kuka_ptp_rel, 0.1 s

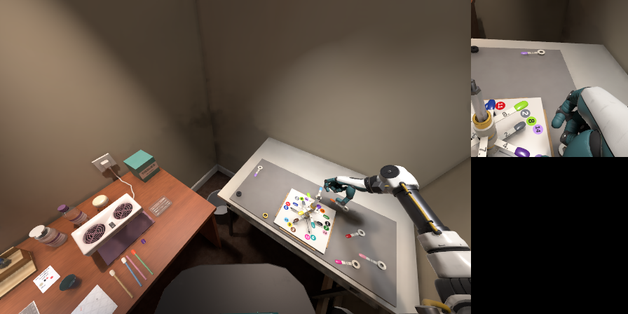R joints 7 56 85 93 -72 -25, 417 -422 915, -19 39 -90, 91 42 -1, 21, tips 17 21 107, 17 72 108, 7 44 74, -10 40 66, -21 39 60. Torso joints 411. Base. Camera 75 -8 1516, 70 -1 -71, -2 -100 0

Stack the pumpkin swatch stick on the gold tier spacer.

PTP_REL {A1 -0.60, A2 0.07, A3 -2.62, A4 -0.07, A5 2.83, A6 0.40}
GRIP(21.4)
